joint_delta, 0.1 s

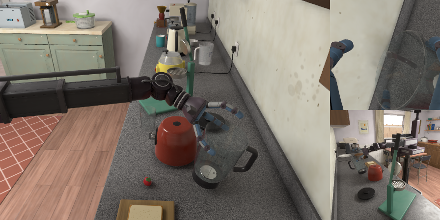R joints 84 132 168 -58 -46 -114, -1 -921 246, -53 -76 -38, 22 31 -92, 140, tips 0 -67 147, 70 43 143, -70 45 143. Torso joints 781. Camera -603 -652 692, 85 -11 -51, -13 -99 1

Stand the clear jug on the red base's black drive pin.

R499500500489503507485t500500500i439487498m561486499 T528
